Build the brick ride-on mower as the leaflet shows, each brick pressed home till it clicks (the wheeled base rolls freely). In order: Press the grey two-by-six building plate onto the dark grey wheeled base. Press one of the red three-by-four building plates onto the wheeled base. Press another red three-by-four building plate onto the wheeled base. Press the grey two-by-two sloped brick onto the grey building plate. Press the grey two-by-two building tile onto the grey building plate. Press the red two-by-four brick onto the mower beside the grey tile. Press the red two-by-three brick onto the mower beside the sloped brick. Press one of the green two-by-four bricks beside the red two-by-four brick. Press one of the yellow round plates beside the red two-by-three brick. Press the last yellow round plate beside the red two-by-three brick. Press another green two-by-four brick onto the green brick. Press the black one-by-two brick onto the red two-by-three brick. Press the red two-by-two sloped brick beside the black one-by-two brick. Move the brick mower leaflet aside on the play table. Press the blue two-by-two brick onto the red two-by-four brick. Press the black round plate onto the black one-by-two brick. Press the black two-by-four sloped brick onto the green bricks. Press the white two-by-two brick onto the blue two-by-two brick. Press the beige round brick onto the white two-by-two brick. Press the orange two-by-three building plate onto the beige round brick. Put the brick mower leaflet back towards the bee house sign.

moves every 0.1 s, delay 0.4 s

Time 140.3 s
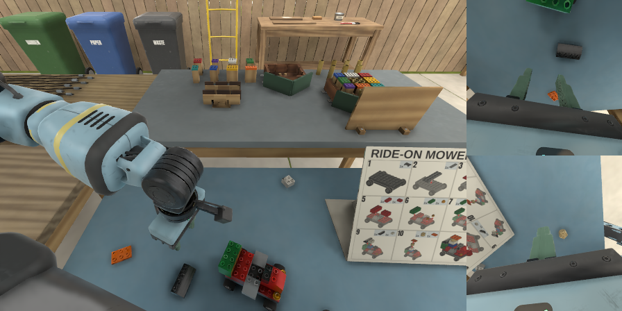C543 R586597263501600500486500401000e638538205 L463613307494600503459500409045e396537311 E520543

L497500502
hold
hold
hold
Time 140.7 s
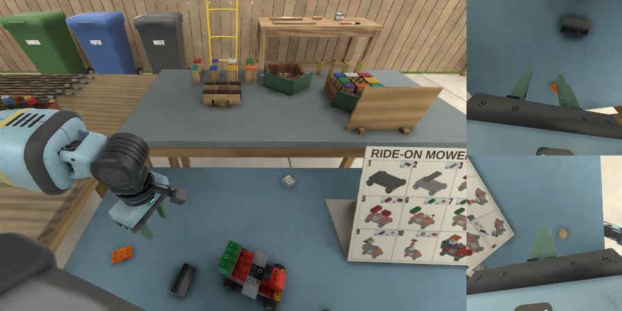C543 R586597263501600500486500401000e638538206 L454613310500600500460500408045e379540299 E520543

B500498502
B501495505
B501491508
R501501500500500501500 B502487512
B502483516
B503480520
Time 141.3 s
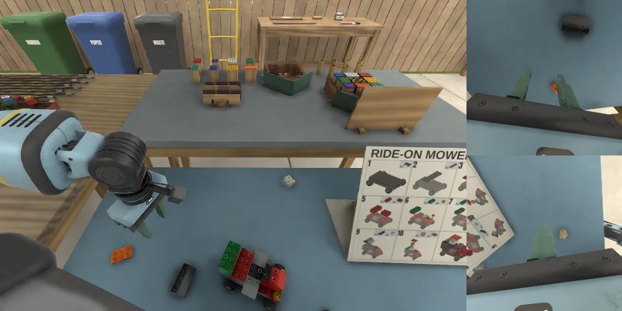C543 R586597263501600500486500401000e638538206 L454613310500600500460500408045e379540299 E520543

B503477523
B504473525
B504470527
R501500500 B505468530
